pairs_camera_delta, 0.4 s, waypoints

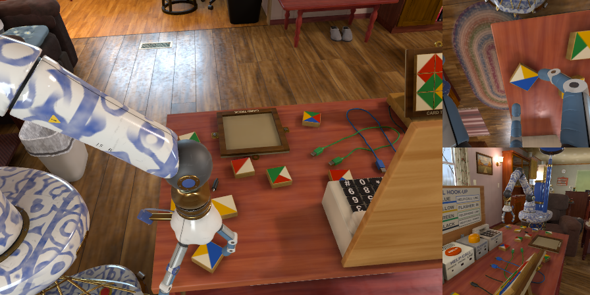R -42 207 615, 3 72 69, 54 -60 60, 125, tips 0 -112 126, 43 25 146, -43 25 146. Base. Camera 1426, -4 -72 -69

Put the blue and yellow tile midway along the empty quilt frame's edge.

position x=+4 y=+35 z=+37 rotation rx=+0.1 ry=+0.0 rz=-0.2 grip=+1 thumb thumb_x=+0 thumb_y=+0 thumb_z=+0 index index_x=+1 index_y=+1 index_z=+0 middle middle_x=-1 middle_y=+1 middle_z=+0 | base forward=+0 left=+0 turn_left=+0.0
